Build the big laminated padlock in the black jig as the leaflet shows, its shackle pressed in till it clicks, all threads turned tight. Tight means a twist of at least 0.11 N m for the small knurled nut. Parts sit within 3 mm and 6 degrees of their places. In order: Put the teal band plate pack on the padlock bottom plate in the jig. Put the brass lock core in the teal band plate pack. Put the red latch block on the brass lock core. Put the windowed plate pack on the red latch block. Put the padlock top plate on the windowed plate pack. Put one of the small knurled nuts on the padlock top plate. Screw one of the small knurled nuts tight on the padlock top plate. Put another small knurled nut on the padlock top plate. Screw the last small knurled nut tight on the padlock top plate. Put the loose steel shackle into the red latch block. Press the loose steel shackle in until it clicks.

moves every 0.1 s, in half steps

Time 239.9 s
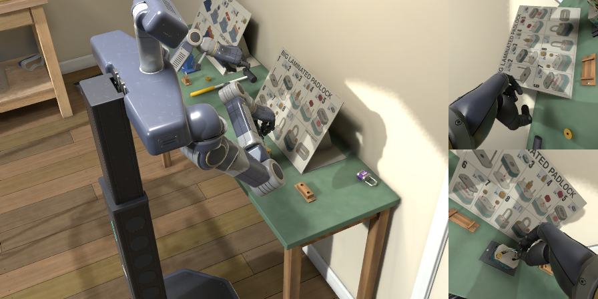C540 R517806635500600500591500541000t515541624i524551626m506552625r490540566l478539559e515788557 L500794717539586532411525538014t517474606i517432608m507457574r490460566l478461559e413793665

R498512498t501509497i499495498m500496498r500500499
R498510498t503523489i497488494m499490494r500500497l501501498
R498510498t502520491i497488495m499491495
R498514498t502512495i497492497m499494497r500500497l501500497
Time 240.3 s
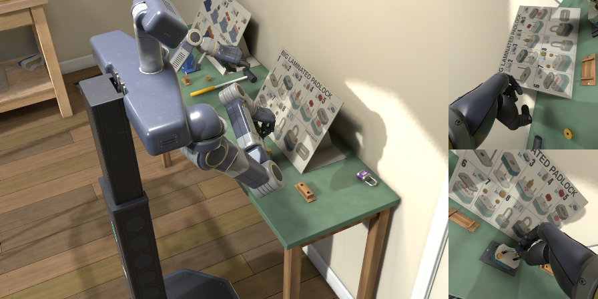C540 R517807635500600501591499541000t514543623i525547624m506552624r490541563l479540557e515789556 L500794717539586532411525538014t517474606i517432608m507457574r490460566l478461559e413793665

R498516498t501506498i498496499m500497499r500500497l500500498
R499518496t502505498i498497499r500501498
R497520495t502505499r500501500
Rr500500501l500500501
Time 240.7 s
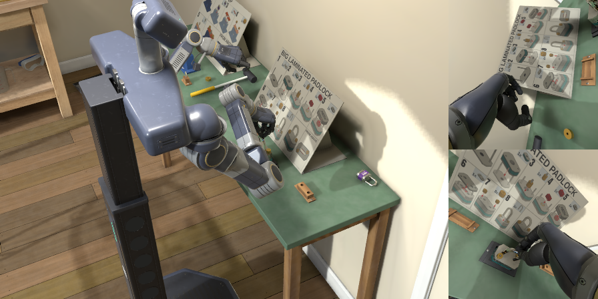C540 R517808635501600501591499541000t514542624i524548625m506551624r490541562l479540556e515789556 L500794717539586532411526538014t517474606i517432608m507457574r490460566l478461559e413793665

R496520497
hold
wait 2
R498492498t501503499i499500500m500501501r500500501
R499480492498502502500t501486502i503515503m501516503r500500502l501500501
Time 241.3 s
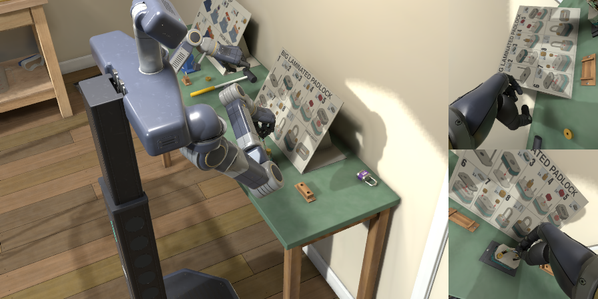C540 R517807635500600500591500541000t514542624i524549625m506552625r490541562l478540557e515789556 L500794717539586532411525538014t517474606i517432608m507457574r490460566l478461559e413793666

R514470472501506496500t501465502i502535503m501531502l500500502
R529464444501510492500t501459500i501537500m500533500r500500502l500499502
R544470424502514488500i498528497m499525498r500500502l500500502
R552480413502516486500i498515497m499514498e507516438
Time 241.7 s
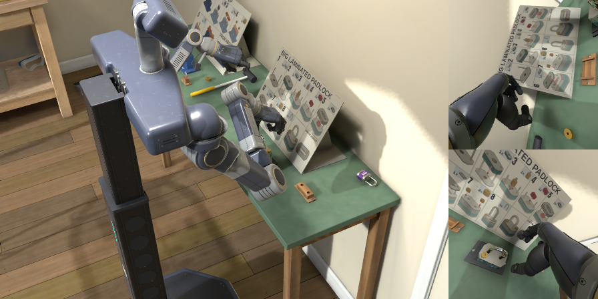C540 R523801625505600500594495535069t515504625i525587627m507587626r490541565l478539559e516790551 L500794717539586532411526538014t517474606i517432608m507457574r490460566l478461559e413793665

R556490409502516486500e503518430
R556494411500516486500m500503500e495520428
R556496411500516486500e485520427
R556496409500516486500e477520426
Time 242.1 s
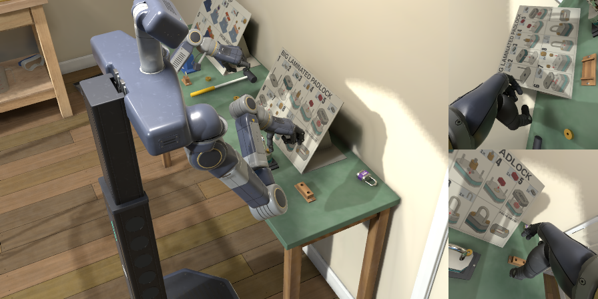C540 R536799606516599501596485523080t515499624i524594625m506594625r490541566l478539560e515795535 L500794717539586532411525538014t517474606i517432608m507457574r490460566l478461559e413793665

R554496409500518486500e468520428
R554496409500518486500e460518431
R556496411500516486500e453518434
R556496411500516486500e446516439
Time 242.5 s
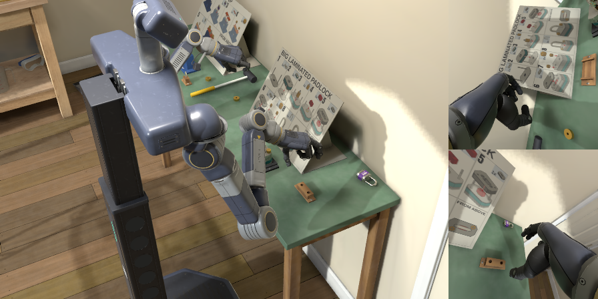C540 R549798587526597499596475511080t515499624i524594625m506595625r490541566l478539560e506799519 L500794717539586532411526538014t517474606i517432608m507457574r490460566l478461559e413793665

R556498409502518486500e444514445
R556496409502518484500e445510451
R556496409500518484500e450504456
R556496409500518486500e456498457
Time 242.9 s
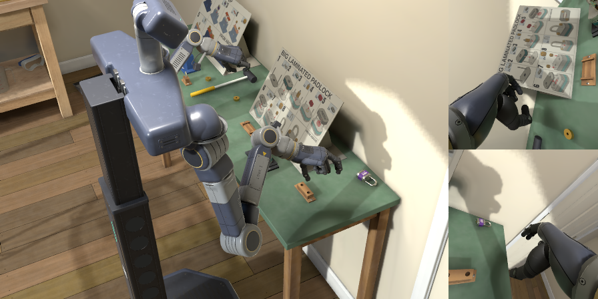C540 R562798568536593496593464498080t515499624i524594625m506595625r490541566l478539560e494801508 L500794717539586532411526538014t517474606i517432608m507457574r490460566l478461559e413793666

R556498409502518486500e464494456
R556498409502518486500e472492457
R554498411500516486500e475490462
R554496411500516486500e479488466
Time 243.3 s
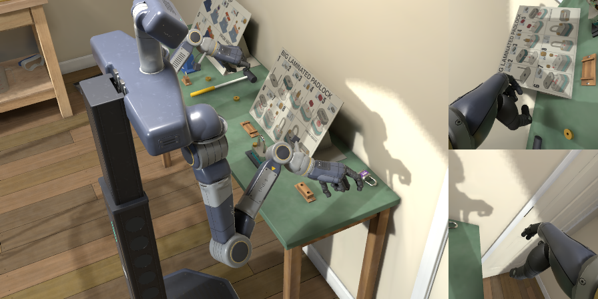C540 R575797548544589492588455486080t515499624i524594625m506595625r490541566l478539560e487799499 L500794717539586532411525538014t517474606i517432608m507457574r490460566l478461559e413793665

R556496411502518486500e484490471
R556496413502518484500e489492478
R546498424502514486500e492492483
R538498439501512490500
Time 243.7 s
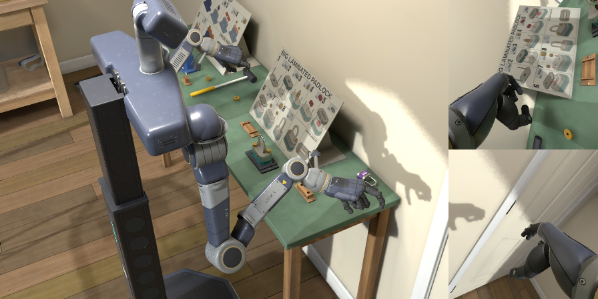C540 R587796530552585487581447475080t515499624i524594625m506595625r490541566l478539560e484797493 L500794717539586532411525538014t517474606i517432608m507457574r490460566l478461559e413793665

R527498456499508492500
R517498470499506494500
R507498483
R501498494
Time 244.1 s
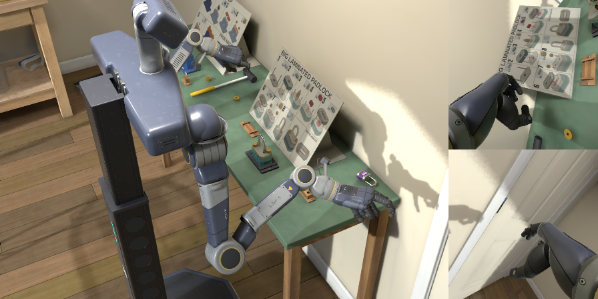C540 R592796523554582484577443471080t515499624i524594625m506595625r490541566l478539560e484797493 L500794717539586532411525538014t517474606i517432608m507457574r490460566l478461559e413793665

hold
hold
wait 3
R498500502
hold
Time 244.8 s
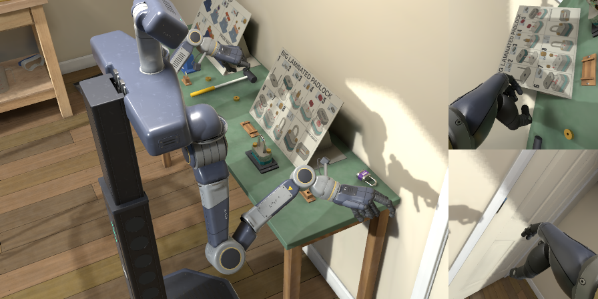C540 R592796523555582484577443471080t515499624i524594625m506595625r490541566l478539560e484797493 L500794717539586532411525538014t517474606i517432608m507457574r490460566l478461559e413793665

hold
hold
hold
R496498497
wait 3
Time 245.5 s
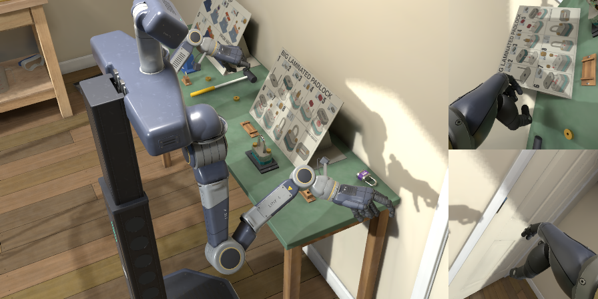C540 R591796523555582484577443471080t515499624i524594625m506595625r490541566l478539560e484797493 L500794717539586532411525538014t517474606i517432608m507457574r490460566l478461559e413793665

hold
hold
hold
hold
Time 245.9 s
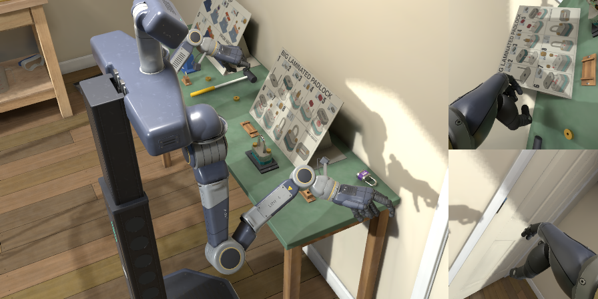C540 R591796523555582484577443471080t515499624i524594625m506595625r490541566l478539560e484797493 L500794717539586532411525538014t517474606i517432608m507457574r490460566l478461559e413793665

hold
hold
hold
hold
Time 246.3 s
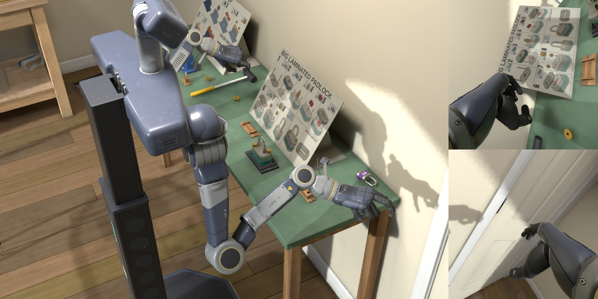C540 R591796523555582484577443471080t515499624i524594625m506595625r490541566l478539560e484797493 L500794717539586532411525538014t517474606i517432608m507457574r490460566l478461559e413793665

done
